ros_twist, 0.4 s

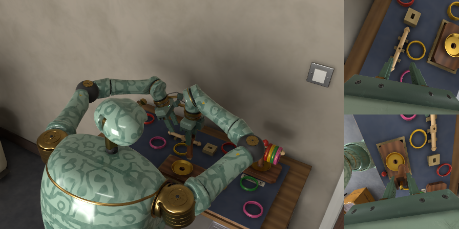R 482 -80 1041, 1 0 -100, 100 -1 1, 27. L 620 74 946, 8 -42 -90, -98 -18 0, 44. Base. Camera -607 -587 2085, 69 38 -61, 50 -86 3

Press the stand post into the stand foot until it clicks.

right_twist: {linear: {x: -0.052, y: 0.007, z: -0.037}, angular: {x: -0.01, y: 0.00, z: -0.01}}
right_gripper: {position: 0.014}
left_twist: {linear: {x: 0.043, y: 0.012, z: -0.041}, angular: {x: 0.00, y: 0.00, z: -0.32}}
left_gripper: {position: 0.044}
cmd_vel: {linear: {x: 0.000, y: 0.000}, angular: {z: 0.000}}
